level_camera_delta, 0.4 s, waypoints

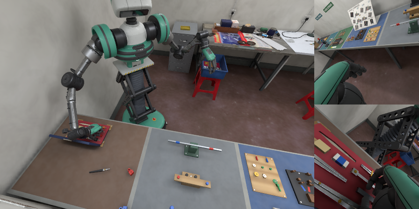R -391 865 486, 10 100 0, 21 -3 98, 7, tips 17 31 106, 18 62 108, 7 43 73, -10 41 62, -21 39 57. L 357 573 872, 0 100 -1, -57 1 82, 96, tips 15 12 123, 21 -106 124, 4 -106 125, -13 -107 122, -28 -104 102. Base. Camera 1659, 2 74 67, 100 -2 0

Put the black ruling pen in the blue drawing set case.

R501493498500503500501t500500500i499500500m500500501r500500503l500500503 L500500500 B500500500
